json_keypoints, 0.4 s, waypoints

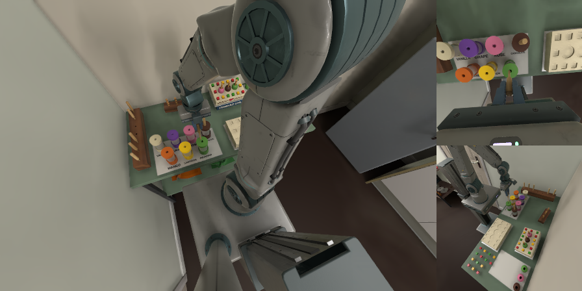R 361 79 227, 0 -1 -100, -2 -100 1, 13. Base. Camera -16 127 733, 45 -17 -88, -35 -94 0
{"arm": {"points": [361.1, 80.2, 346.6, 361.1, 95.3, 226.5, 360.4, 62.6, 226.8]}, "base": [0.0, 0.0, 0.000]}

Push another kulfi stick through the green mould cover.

{"arm": {"points": [354.3, 76.6, 321.6, 354.8, 89.9, 201.6, 353.8, 62.1, 201.7]}, "base": [-0.1, 0.0, 0.000]}
